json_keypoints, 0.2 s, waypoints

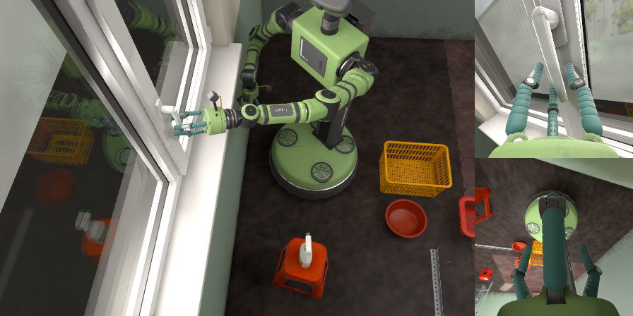R 313 -210 792, -1 -1 -100, 0 -100 1, 102. L 802 103 1491, 90 -36 25, -41 -89 20, 41. Camera 955 741 2463, -21 -40 -89, -79 61 -9
{"right": {"points": [313.7, -209.1, 911.6, 312.9, -148.8, 791.3, 312.9, -270.7, 791.9]}, "left": {"points": [693.9, 146.5, 1460.5, 789.1, 76.1, 1496.9, 814.4, 130.5, 1484.6]}}

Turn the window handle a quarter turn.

{"right": {"points": [313.6, -208.1, 911.8, 312.8, -147.7, 791.5, 312.8, -269.7, 792.1]}, "left": {"points": [665.0, 110.8, 1473.5, 758.0, 39.6, 1513.5, 785.6, 87.7, 1488.8]}}
